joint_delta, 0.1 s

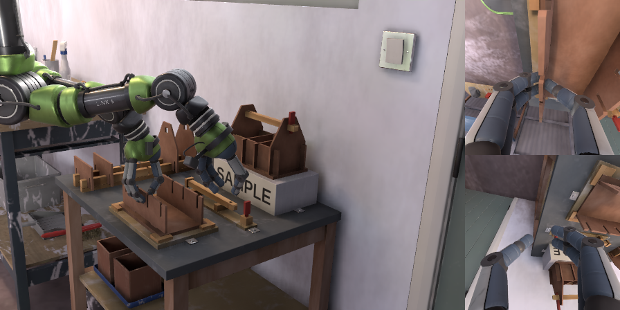R joints 49 -4 108 1 -58 -149, 415 -528 169, 35 11 -93, -32 95 -1, 28, tips 0 -23 145, 12 22 147, -12 22 147. L joints -63 20 65 -25 -58 -105, 343 -289 78, -14 -26 -96, 99 -6 -13, 0, tips 0 10 144, 12 -7 146, -12 -6 146. Torso joints 791. Base. Camera -183 -1322 553, 58 75 -30, 80 -60 3

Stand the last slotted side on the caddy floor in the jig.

R500500500500500500499t500500501i500500500m500500500 L500503483496511507501t500474485i500521489m500525486 B500500500
